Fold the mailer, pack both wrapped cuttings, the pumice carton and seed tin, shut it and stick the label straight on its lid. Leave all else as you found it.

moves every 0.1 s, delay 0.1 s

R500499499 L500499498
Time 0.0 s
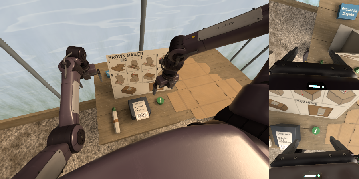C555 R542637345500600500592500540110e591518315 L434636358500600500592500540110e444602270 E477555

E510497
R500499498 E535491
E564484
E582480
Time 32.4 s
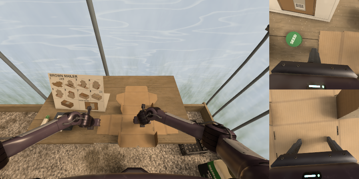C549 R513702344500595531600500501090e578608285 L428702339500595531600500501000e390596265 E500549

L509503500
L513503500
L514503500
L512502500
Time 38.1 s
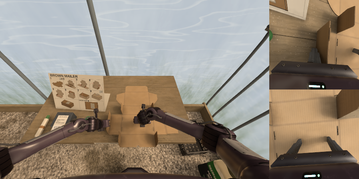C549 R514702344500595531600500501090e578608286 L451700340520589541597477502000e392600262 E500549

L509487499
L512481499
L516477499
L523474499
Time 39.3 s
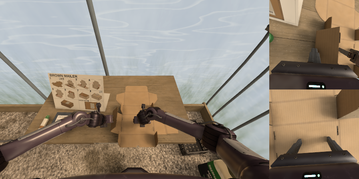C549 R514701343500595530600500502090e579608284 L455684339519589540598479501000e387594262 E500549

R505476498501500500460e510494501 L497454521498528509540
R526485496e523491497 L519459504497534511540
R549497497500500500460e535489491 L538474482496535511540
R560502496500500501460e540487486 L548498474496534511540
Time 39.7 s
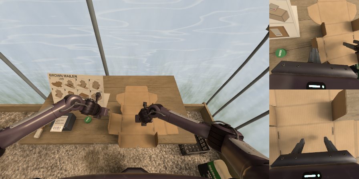C550 R522695342500595531600499501054e590604282 L458668342522593529592491461001e391590272 E500549

R561502496500500501460e538484485 L552520477496534511540
R560502497500500500460 L550536487496534511540
R559503498500500500460 L545543498496534511540
R558503497500500500467 L542546504496534511528
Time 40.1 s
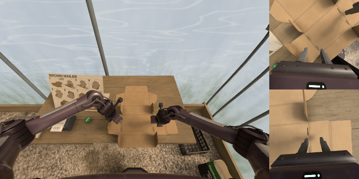C549 R547696342499595531600500501026e605597274 L478679335516598512561500420059e410597287 E500549

R558502497 L539544505497534510500
R558502497e521482487 L529534504497534510500
R556502496e518483489 L518523502497532510500
R543500497 L507516501499519506500
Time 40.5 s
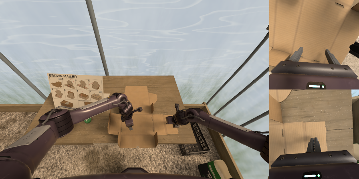C550 R576697340499595531600500501000e615589267 L494697337501600500506500400080e437597297 E500549

R527500497 L500513500
R511499498 L496510499
R501499499 L497508498
L499509498
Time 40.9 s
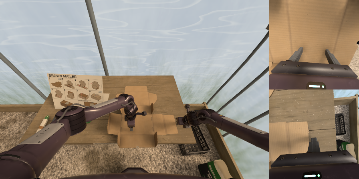C549 R584697340499595531600500501000e617587265 L494702338500600500501500400080e441598297 E500549

L500509499500500500500
L500510499
hold
hold
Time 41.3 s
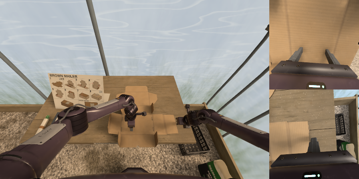C549 R584697341499595531600500501000e617587267 L494702339499600500501500400080e443598299 E500549

hold
hold
hold
R499500501
R499500502
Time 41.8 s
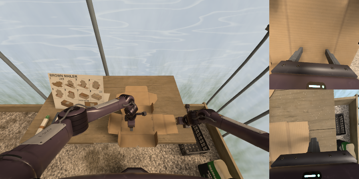C549 R584697341499595531600500501000e617588267 L495702339499600500501500400080e443598299 E500549

hold
hold
hold
R497507500
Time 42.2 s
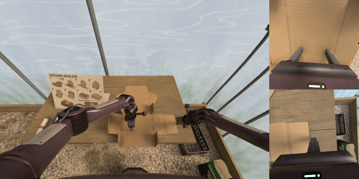C549 R584697342499595531600500501000e617588267 L495702339499600500501500400080e443598299 E500549

R494514500
R495514500
R496508500
R495504500
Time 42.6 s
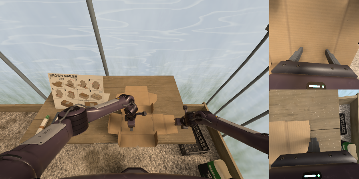C549 R582702341500595531600500501000e615591268 L495702339499600500501500400080e444598299 E500549

R490503500
R487503500
R485503500
R487502500
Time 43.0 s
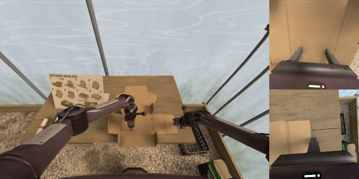C549 R581702342502595531600498500000e614591269 L494702340499600500501500400080e443598299 E500549

R488501500
R488500500
R489499500
R489497500
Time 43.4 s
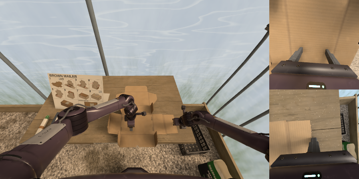C549 R580702341502595531600498500000e613591269 L494702339499600500501500400080e442598299 E500549

R489495500
R488492500
R488488500
R486484500
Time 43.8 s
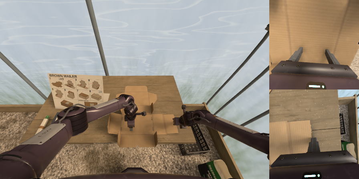C549 R580699341502595531600498500000e614590268 L494702339499600500501500400080e442598299 E500549

R484483500
R482482500
R480481500
R478483500e501495504
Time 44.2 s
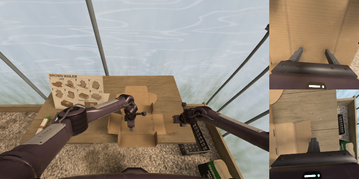C549 R577691342502595531600498501000e616587268 L494702339499600500501500400080e443598299 E500549

R476487500
R474491500500499504500
R471496500500499507500
R471499500499500509500
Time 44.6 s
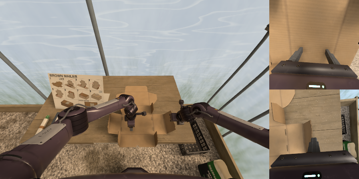C549 R566686341496595531600504501000e616587269 L495702339499600500501500400080e443598299 E500549

R473499500500500510500
R473501500500500510500
R474505499500500508500
R473512499500500505500
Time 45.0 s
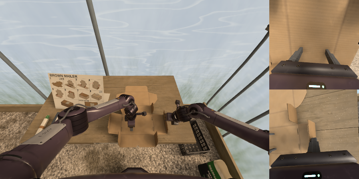C549 R555687341483594531599517501000e614590269 L494702339499600500501500400080e443598299 E500549

R472518499500500503500
R477523500500500503500
R484525500499500504500e487511506
R491524500500500505500
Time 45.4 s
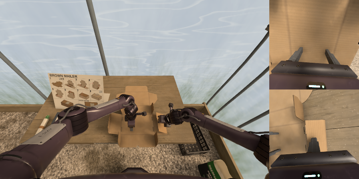C549 R546697341478593531597523501000e609596272 L495702339499600500501500400080e444598298 E500549

R496519500500500504500
R500498499501500501500
R504476499502500499500
R506464499503501498500
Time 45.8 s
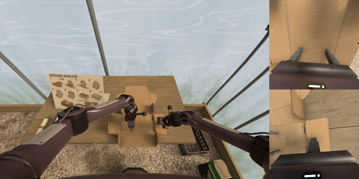C549 R547693341477591533597524501000e610596270 L495702339499600500501500400080e444598298 E500549

R508458501503501498500
R514459501503500498500
R523463501503500498500
R532473501502501498500
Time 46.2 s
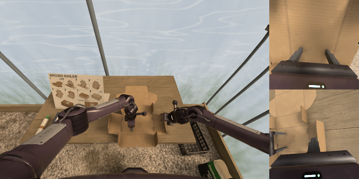C549 R553677341479590538598522501000e618587266 L495702339499600500501500400080e444598299 E500549

R536487501502501498500e516478488
R533508500503501498500
R525527501503500498500
R512542500503500499500
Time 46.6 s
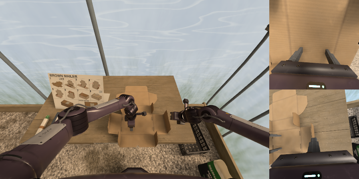C549 R567680341483589541598519501000e622582261 L494702339499600500501500400080e443598299 E500549

R501546500503501499500
R498530498
R498510499
hold
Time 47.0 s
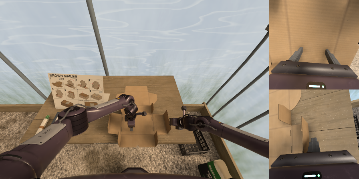C549 R567692341484588544598518501000e619588262 L495702339499600500501500400080e444598298 E500549

R499500500
R499502501
R494514501498499501500
R489525500496499503500
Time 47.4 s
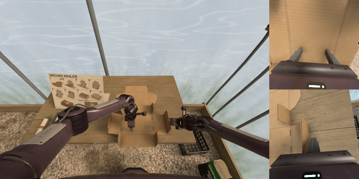C549 R566695341483589543598519501000e618590263 L494702339499600500501500400080e443598299 E500549

R490522500497499504500
R492514500499500504500
R490507500500500503500
R487505499
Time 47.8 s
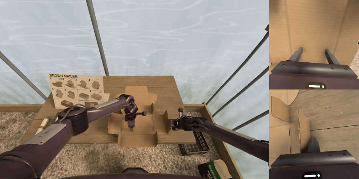C549 R562701341477589540597525502000e614594265 L495702340499600500501500400080e444598299 E500549

R491502499e498501503
R493498499
R493493499
R492487499
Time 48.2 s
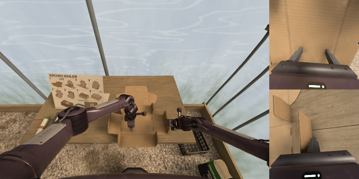C549 R561699341478589540597523501000e614593265 L494702339499600500501500400080e443598298 E500549

R489481500
R485476500
R478474500
R472474499
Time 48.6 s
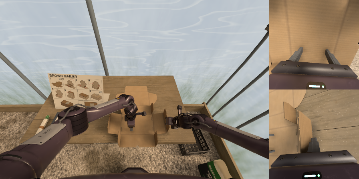C549 R557689341480589540598522500000e616590265 L494702339499600500501500400080e443598299 E500549

R465476499
R464483499
R483498499
R507511500
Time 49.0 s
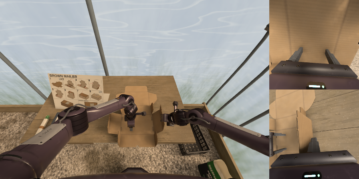C549 R550682341479589540597523501000e616590266 L494702340499600500501500400080e444598299 E500549

R523509500500499500500e508491495
R527499497499498497500
R521495485495490493500
R510499470489481490500
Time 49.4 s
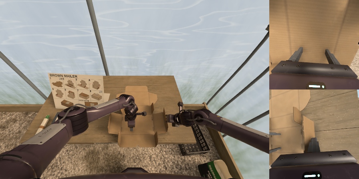C549 R560683336481593533598516511000e620585264 L495702339499600500501500400080e443598299 E500549

R505501465486478489500
R504501465486477489500
R504503465489476489500
R505506466492475490500
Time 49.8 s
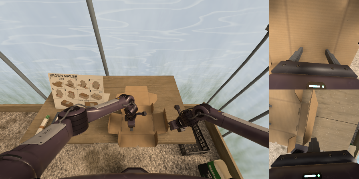C549 R563684322489599512592506539000e620583267 L495702339499600500501500400080e444598298 E500549

R505507467493475491500
R502508466494477492500
R484510463497486495500
R466512461e492512503
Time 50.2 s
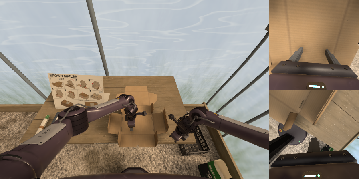C549 R561687306497600502576501565000e618585267 L494702339499600500501500400080e443598299 E500549

R462509472502509502500e492513500
R467506486505520504500e495513494
R469505490506523505500e495513492
R471504492507523505500e495513492
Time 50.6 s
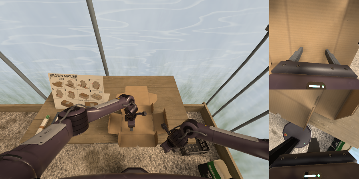C549 R546691297494599509589501546000e616591266 L495702339499600500501500400080e444598299 E500549

R477503496510523504500e497511490
R485502499512523502500e499508489
R489501500513522501500e498507491
R490500499512521501500e497507496
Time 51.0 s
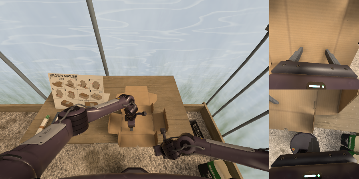C549 R538692296497596528599500513000e614595261 L495702339499600500501500400080e444598299 E500549

R495500499507513501500
hold
hold
hold
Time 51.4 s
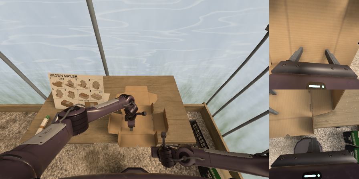C549 R537692295500594534600500501000e614596261 L495702339499600500501500400080e444598299 E500549

R500502507
R500502513
R500497513
R499491512
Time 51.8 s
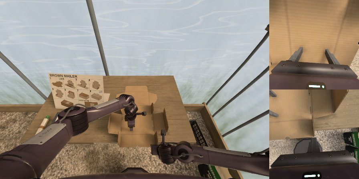C549 R537691300500594534600500501000e613597262 L495702339499600500501500400080e444598299 E500549

R499485515
R500481522
R500482529
R499484534e491505510
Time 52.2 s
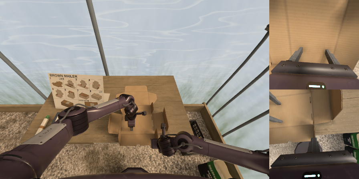C549 R536684308499594534600500502000e612598262 L495702340500600500502500400080e444598299 E500549

R499491537
R499496539
R499502536
R500506532
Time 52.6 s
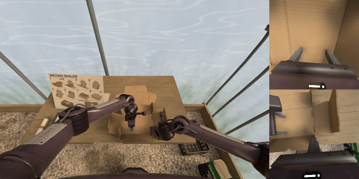C549 R536680323500594534600500501000e607601267 L495702340500600500502500400080e444598299 E500549

R500508522
R500508510
R501505491
R501502473
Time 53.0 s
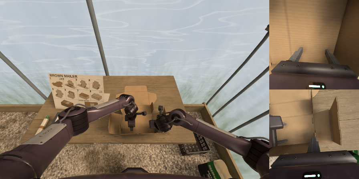C549 R536680327500594535600500501000e606602268 L495702339500600500502500400080e444598298 E500549

R501502457e515493485
R502500452
R501487470
R499475494
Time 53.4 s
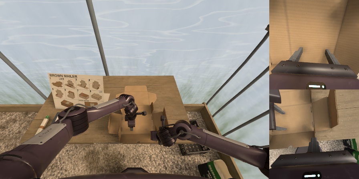C549 R536677311500594534600500501000e611599262 L495702340500600500502500400080e444598299 E500549

R497480525
R496490549500500500500e481508524
R496495560e479504530
R496497561501500500500e477502530
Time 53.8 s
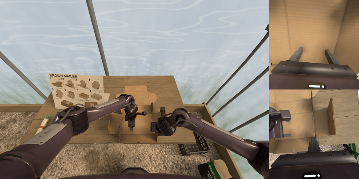C549 R535672328499594534600500501000e605602270 L495702339500600500502500400080e444598298 E500549

R496499559
R496501559
R495502560
R495503560501500500500
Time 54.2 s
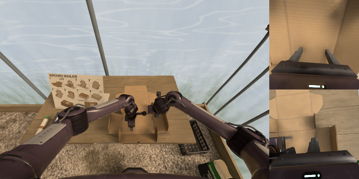C549 R533672355499594535600500501000e593601282 L495702339500600500502500400080e444598298 E500549

R497506559502500500500
R499512557e469488530
R503525548
R507535538
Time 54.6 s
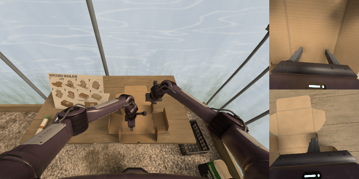C549 R533681381499593536600500501000e580597294 L495702339500600500502500400080e444598298 E500549

R508533522502500499500
R508523510
R505513503
R502505500
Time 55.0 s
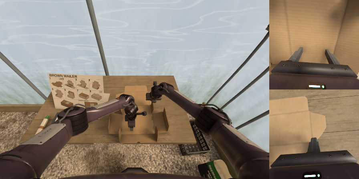C549 R536689386500593537600500501000e571597297 L495702339500600500502500400080e444598298 E500549

hold
hold
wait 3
R500501499
hold
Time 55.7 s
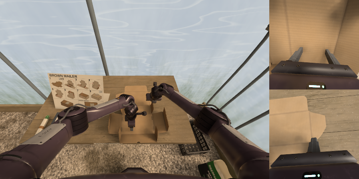C549 R536689386500593537600500501000e571598297 L495702339500600500502500400080e444598298 E500549

hold
hold
R499503495500499500500
R498504490500498500500
R500499488
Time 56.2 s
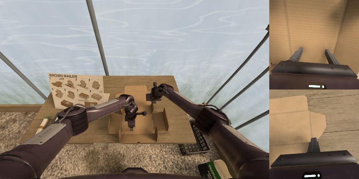C549 R535691383499593537600500503000e573599296 L495702339500600500502500400080e444598298 E500549

R501492488
R500489482
R500487477
R501487471
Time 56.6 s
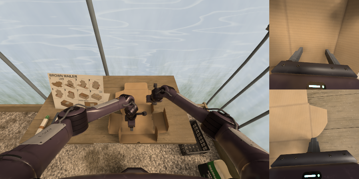C549 R535686379499592539600500503000e582600291 L495702338500600500501500400080e443598298 E500549

R501489466e523501486
R500495463498499500500
R500500464
R500505466
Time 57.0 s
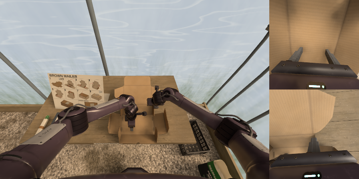C549 R535680366499592539600500503000e592601285 L495702339500600500501500400080e444598298 E500549

R500510469
R501514475
R502516481
R502517486
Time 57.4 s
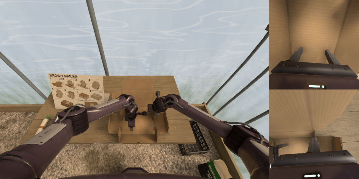C549 R535681355499592539600500504000e596602280 L495702340500600500501500400080e444598299 E500549

R502516490 L498509497
R502514496 L498503497
L498496497500500500486
L499485498e489493505
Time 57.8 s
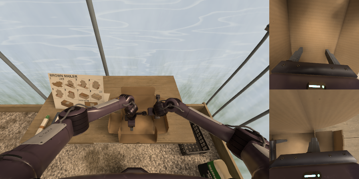C549 R535683352499593538600500503000e596603279 L495702339500600500501500400080e443598299 E500549

R501509498 L498475498501500500500e485490506
L492476488504500500500
L485479477508499500500
L481479470511499500500
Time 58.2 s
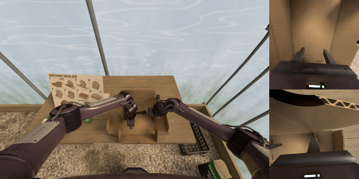C549 R535683352499593538600500503000e596602278 L492693335500600505501505400066e429596298 E500549

L480475466513500500500
L480473463514500500500
L480474465514499501500
L480479473514499501500
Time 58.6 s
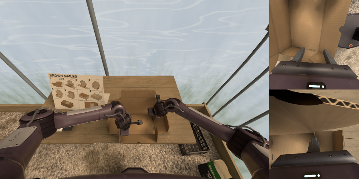C549 R536683352499592538600500503000e597602278 L483680318499596528502528404066e410595290 E500549

L479490485514499500500
L481498494513499500500
L489500498
hold
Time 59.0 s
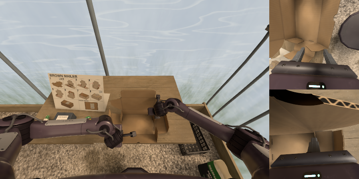C549 R536683352499592538600500503000e597602279 L476677314498590543503543410066e400591286 E500549

hold
hold
hold
hold
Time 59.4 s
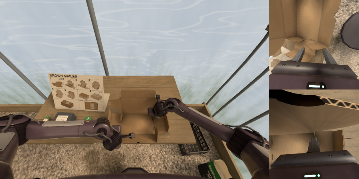C549 R535683352499592538600500503000e597602279 L476677314499590543503544410066e400591286 E500549

L500501499
hold
hold
L500505506498501500500
L499508512495502500500
